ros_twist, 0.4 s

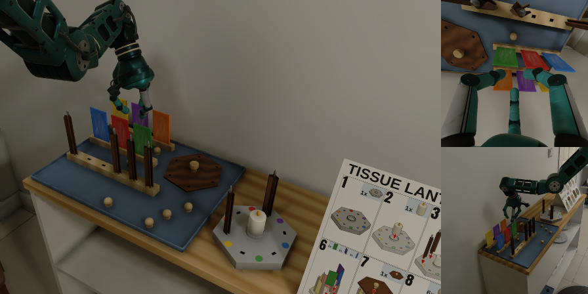R 397 372 176, 8 18 -98, -23 96 16, 38, tips 0 -27 153, 23 14 152, -23 14 152. Base. Camera 148 -474 668, 43 70 -57, 87 -48 8

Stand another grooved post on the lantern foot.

twist: {linear: {x: -0.255, y: 0.121, z: 0.043}, angular: {x: -0.38, y: 0.02, z: 1.46}}
gripper: {position: 0.037}
thumb: {thumb_x: 0.000, thumb_y: 0.000, thumb_z: 0.000}
index: {index_x: 0.000, index_y: 0.000, index_z: 0.000}
middle: {middle_x: 0.000, middle_y: 0.000, middle_z: 0.000}
cmd_vel: {linear: {x: 0.000, y: 0.000}, angular: {z: 0.000}}
